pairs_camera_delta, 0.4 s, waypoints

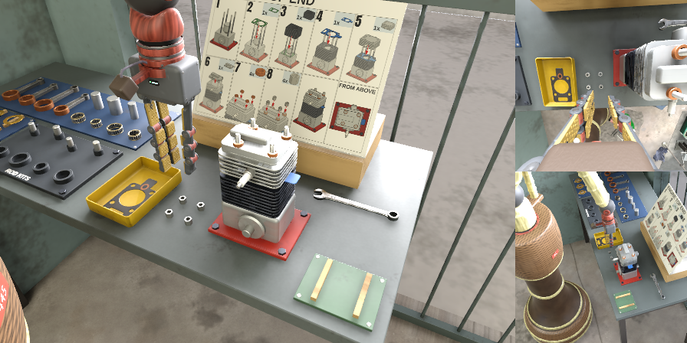R -133 -21 657, 0 79 62, 89 28 -36, 30. Camera 542, -1 -78 -62

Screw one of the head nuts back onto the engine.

position x=+0 y=+80 z=+62 rotation rx=+0.4 ry=+0.2 rz=-0.3
